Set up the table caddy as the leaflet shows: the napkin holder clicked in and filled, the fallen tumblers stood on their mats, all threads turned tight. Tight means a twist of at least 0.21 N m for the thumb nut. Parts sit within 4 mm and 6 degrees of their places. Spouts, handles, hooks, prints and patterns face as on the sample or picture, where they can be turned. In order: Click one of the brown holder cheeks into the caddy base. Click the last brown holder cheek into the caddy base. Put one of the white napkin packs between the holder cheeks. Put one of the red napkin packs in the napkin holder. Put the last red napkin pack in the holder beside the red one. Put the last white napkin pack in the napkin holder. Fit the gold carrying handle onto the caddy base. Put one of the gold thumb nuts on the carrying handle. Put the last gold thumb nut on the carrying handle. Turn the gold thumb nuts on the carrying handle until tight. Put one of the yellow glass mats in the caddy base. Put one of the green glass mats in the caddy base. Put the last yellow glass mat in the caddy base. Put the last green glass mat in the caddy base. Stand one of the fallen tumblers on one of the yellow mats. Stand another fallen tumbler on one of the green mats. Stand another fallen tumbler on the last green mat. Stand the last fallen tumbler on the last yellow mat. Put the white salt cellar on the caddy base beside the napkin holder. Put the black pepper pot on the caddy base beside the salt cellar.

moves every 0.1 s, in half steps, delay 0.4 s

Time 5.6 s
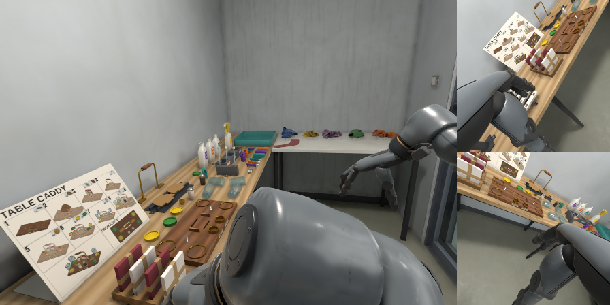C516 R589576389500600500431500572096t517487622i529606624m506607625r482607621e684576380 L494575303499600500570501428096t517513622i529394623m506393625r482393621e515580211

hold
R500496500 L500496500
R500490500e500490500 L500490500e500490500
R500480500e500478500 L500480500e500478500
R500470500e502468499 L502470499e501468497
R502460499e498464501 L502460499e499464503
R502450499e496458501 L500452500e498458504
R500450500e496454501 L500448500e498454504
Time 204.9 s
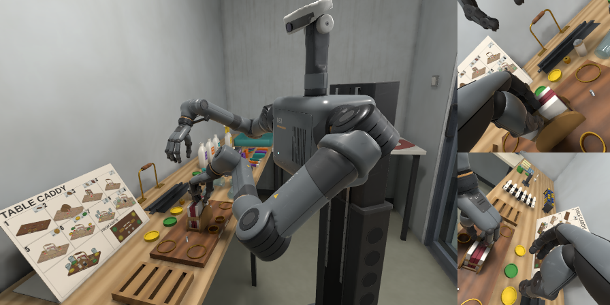C516 R449569484500600500449500414050t517514624i527580625m506581625r484580621e532555544 L468604454488599502590511458012t516467624i525437624m506440624r486458556e515575355

R491502508498506501500 L500492500m500501500r500501505
R474506525499514503500 L500478500
R456510542499524506500 L499462491501500497500i500502500r500500502
R444514556497532507500 L499452474502498492500i500505500
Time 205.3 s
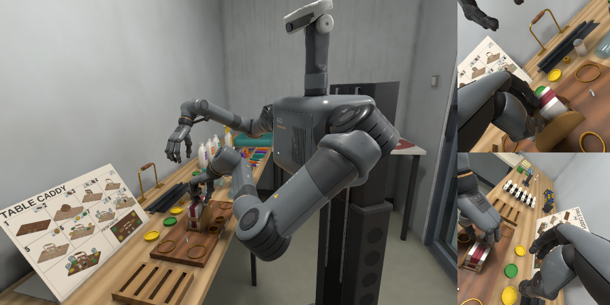C516 R449569484500600500449500414050t517514624i527580625m506581625r484580621e532555544 L469604454488599502590511458023t516471623i526430624m506433624r487459562e515575355

R438516562496538508500 L498446448504496488500i499506500
R434516562497538509500 L496448420506494481500
R434516562498538508500 L495454401509494477500i500503500e520492433
R434516562498538508500 L493460394507494475500e526490429
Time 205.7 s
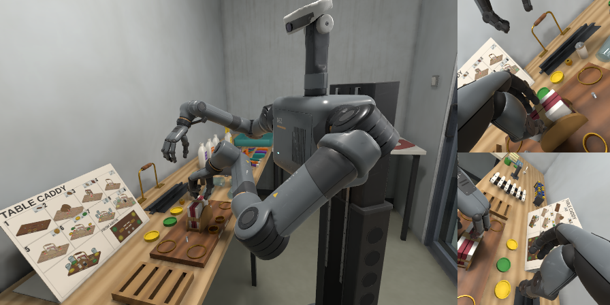C516 R442571491497600499438498421050t517514624i527580625m506581625r484580621e532556544 L468599452490599502590510458023t516471623i526429625m506434624r487460566e514575355

R434514562498538508500 L490464390507494478500e532492430
R434514562497538509500 L490470390506494481500
R432516564497538509500 L490476390508494483500
R433516565497538509500 L491482388507496485500
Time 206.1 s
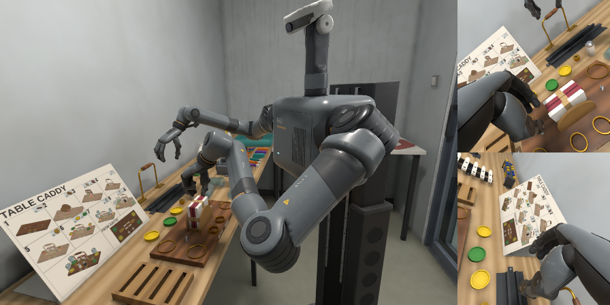C516 R428574504492600498419492442050t517514624i527580625m506581625r484580621e532557543 L468588435504600507592499462021t516472623i525434625m506434624r487460567e517573344

R434514562498540508500 L492490386508498490500
R434514562498540508500 L494494385507498493500
R434514562498538511500 L497498386507498495500
R434516562498538511500 L500500386505498497500
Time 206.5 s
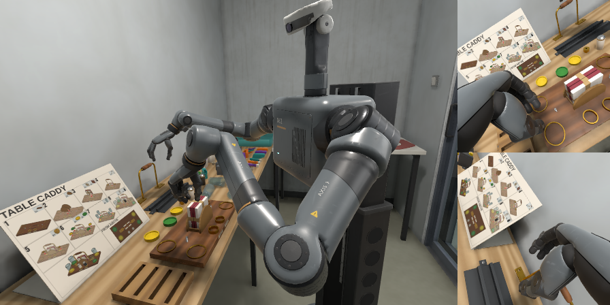C516 R415577516486599498408487463050t517514624i527580625m506581625r484580621e528558542 L467582415515598512593490465020t516472623i525435625m506434624r487460567e525572330

R434516562498538508500 L504504388504500499500
R434514560498536508500 L506506389504500502500
R445512550498532508500 L511506393502502506500
R458508538500526507500 L519506400500502507500
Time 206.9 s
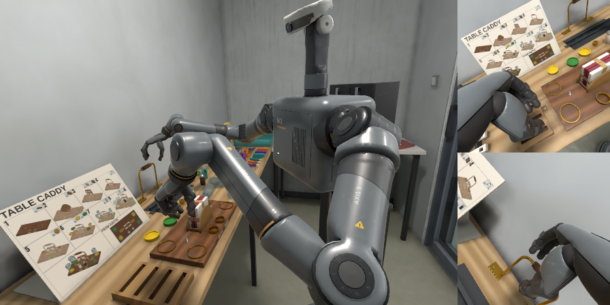C516 R399581532480598501402480494050t517514624i527580625m506581625r484580621e521560539 L466581388521596519593486466020t516472623i525435625m506434624r487460567e538571317

R473506524499516506500 L523504407500502507500
R488502511 L527502409498504508500
L532502408495504511500
L539500408493506512500
